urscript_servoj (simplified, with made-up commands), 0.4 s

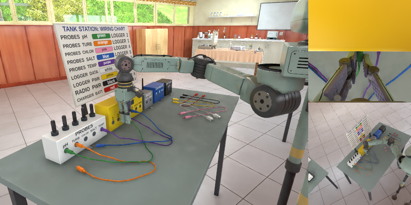R joints 39 98 -86 89 98 -95 50, 781 52 53, -1 0 -100, 0 -100 0, 11. Torso joints 618. Base. Camera 275 750 436, 44 -83 -34, -89 -47 0
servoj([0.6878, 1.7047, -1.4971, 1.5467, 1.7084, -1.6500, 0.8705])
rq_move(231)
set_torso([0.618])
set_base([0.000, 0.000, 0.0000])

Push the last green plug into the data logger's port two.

servoj([0.6836, 1.7033, -1.4996, 1.5426, 1.7019, -1.6473, 0.8700])
rq_move(255)
